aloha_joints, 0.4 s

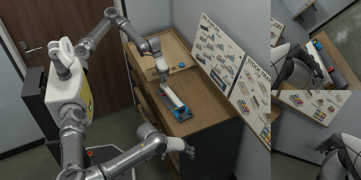R joints 50 104 -42 111 -91 58 -150, 532 -421 254, 0 0 -100, 100 -1 0, 104, tips 9 -10 133, 25 112 135, 7 113 135, -11 113 131. L joints 65 77 -70 126 92 -42 -9, 551 200 111, 1 -2 -100, -34 94 -3, 7, tips 17 -39 134, 25 -62 135, 7 -62 135, -11 -46 60. Torso joints 713. Base. Camera 442 -1109 1428, -3 69 -72, 99 -9 -13
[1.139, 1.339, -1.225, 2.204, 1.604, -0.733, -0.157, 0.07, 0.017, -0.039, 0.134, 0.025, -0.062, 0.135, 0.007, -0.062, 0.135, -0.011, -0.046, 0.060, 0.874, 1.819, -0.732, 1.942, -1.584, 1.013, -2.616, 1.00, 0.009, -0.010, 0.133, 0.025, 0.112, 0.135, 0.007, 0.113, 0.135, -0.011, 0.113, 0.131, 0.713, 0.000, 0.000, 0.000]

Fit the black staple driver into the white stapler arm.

[1.137, 1.329, -1.228, 2.193, 1.608, -0.739, -0.160, 0.00, 0.018, -0.055, 0.129, 0.024, -0.054, 0.133, 0.006, -0.054, 0.132, -0.011, -0.046, 0.060, 0.874, 1.819, -0.732, 1.942, -1.584, 1.013, -2.616, 1.00, 0.009, -0.010, 0.133, 0.025, 0.112, 0.135, 0.007, 0.113, 0.135, -0.011, 0.113, 0.131, 0.713, 0.000, 0.000, 0.000]
